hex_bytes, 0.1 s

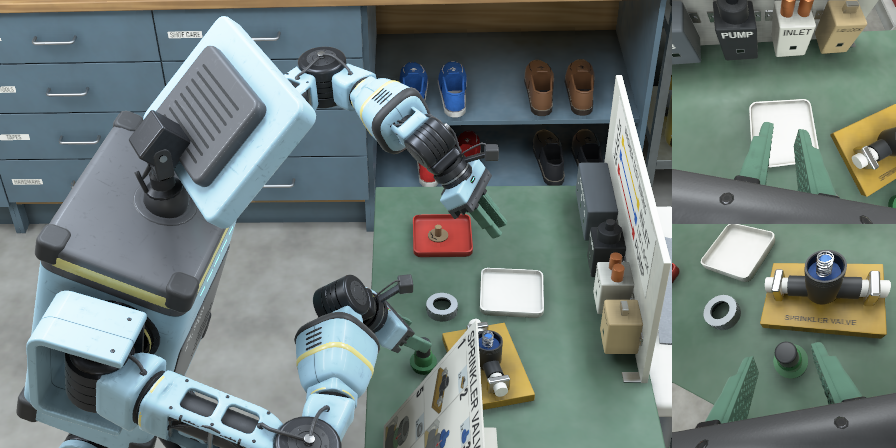R 61 1406 1339, 58 75 33, 49 0 -87, 54. L 228 1345 1551, 58 77 -25, -41 1 -91, 22. Base. Camera 1501, -3 65 76, 100 5 0

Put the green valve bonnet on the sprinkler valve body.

7ED8028758007F380081B800800800800800800CBF800800800
